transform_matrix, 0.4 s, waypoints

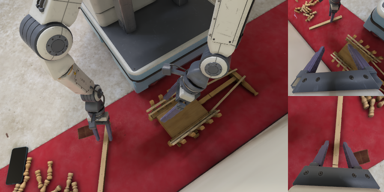R 450 -513 61, 42 -27 -87, -54 -84 0, 48. L 559 -255 289, -16 -47 -87, -75 63 -21, 80. Camera 758 -392 875, -42 15 -89, 52 85 -10
right matrix: 0.729 -0.544 0.416 0.450 -0.474 -0.839 -0.266 -0.513 0.494 -0.003 -0.869 0.061; gripper: 0.048
left matrix: -0.644 -0.748 -0.160 0.559 -0.615 0.630 -0.474 -0.255 0.455 -0.207 -0.866 0.289; gripper: 0.080

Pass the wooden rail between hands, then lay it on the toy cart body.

right matrix: 0.729 -0.545 0.415 0.452 -0.474 -0.839 -0.268 -0.515 0.494 -0.002 -0.869 0.055
left matrix: -0.644 -0.748 -0.160 0.560 -0.615 0.630 -0.474 -0.255 0.456 -0.207 -0.866 0.290
